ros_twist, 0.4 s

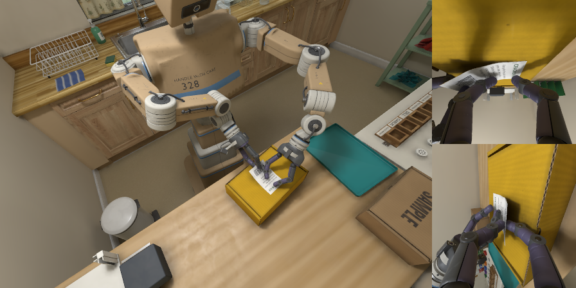R 489 39 959, 82 24 -53, -51 -15 -85, 0, tips 0 -6 145, 0 8 147. L 556 59 950, 20 -68 -70, 96 28 0, 23, tips 0 21 146, 0 -19 146. Base. Camera 793 -186 1609, -58 16 -80, 40 91 -12

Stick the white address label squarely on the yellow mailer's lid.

right_twist: {linear: {x: 0.000, y: 0.000, z: 0.000}, angular: {x: 0.00, y: 0.00, z: 0.00}}
right_gripper: {position: 0.017}
right_thumb: {thumb_x: 0.000, thumb_y: -0.022, thumb_z: 0.003}
right_index: {index_x: 0.000, index_y: 0.027, index_z: 0.000}
left_twist: {linear: {x: -0.003, y: -0.001, z: -0.023}, angular: {x: 0.00, y: 0.00, z: 0.00}}
left_gripper: {position: 0.024}
left_thumb: {thumb_x: 0.000, thumb_y: 0.000, thumb_z: 0.000}
left_index: {index_x: 0.000, index_y: 0.000, index_z: 0.000}
cmd_vel: {linear: {x: 0.000, y: 0.000}, angular: {z: 0.000}}
